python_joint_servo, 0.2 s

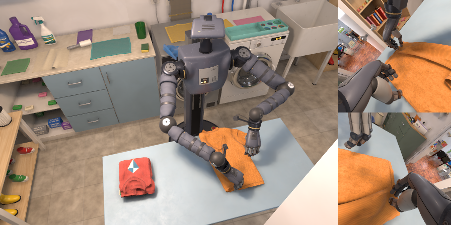R joints 71 21 -78 61 83 -49 -18, 673 -51 43, 1 0 -100, 60 80 1, 8, tips 15 36 124, 21 58 125, 4 59 125, -12 58 122, -28 61 109. L joints 62 40 -73 111 45 -69 45, 535 87 82, -1 0 -100, -91 42 0, 34, tips 15 -22 124, 21 -71 125, 4 -72 125, -13 -72 121, -28 -74 110. Torso joints 671. Base. Camera 1121 -456 1237, -65 13 -75, 26 96 -6
right.servo_j([1.231, 0.361, -1.363, 1.062, 1.442, -0.858, -0.319])
right.gripper.move(0.008)
right.move_thumb(0.015, 0.036, 0.124)
right.move_index(0.021, 0.058, 0.125)
right.move_middle(0.004, 0.059, 0.125)
right.move_ring(-0.012, 0.058, 0.122)
right.move_little(-0.028, 0.061, 0.109)
left.servo_j([1.086, 0.694, -1.271, 1.932, 0.781, -1.200, 0.790])
left.gripper.move(0.034)
left.move_thumb(0.015, -0.022, 0.124)
left.move_index(0.021, -0.071, 0.125)
left.move_middle(0.004, -0.072, 0.125)
left.move_ring(-0.013, -0.072, 0.121)
left.move_little(-0.028, -0.074, 0.110)
torso.move(0.671)
base.move(0.000, 0.000, 0.000)

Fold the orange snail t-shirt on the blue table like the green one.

right.servo_j([1.229, 0.378, -1.360, 1.077, 1.445, -0.863, -0.322])
right.move_thumb(0.015, 0.035, 0.124)
right.move_ring(-0.013, 0.059, 0.122)
left.servo_j([1.098, 0.645, -1.258, 1.827, 0.753, -1.220, 0.822])
left.gripper.move(0.036)
left.move_index(0.021, -0.072, 0.125)
left.move_little(-0.028, -0.075, 0.109)
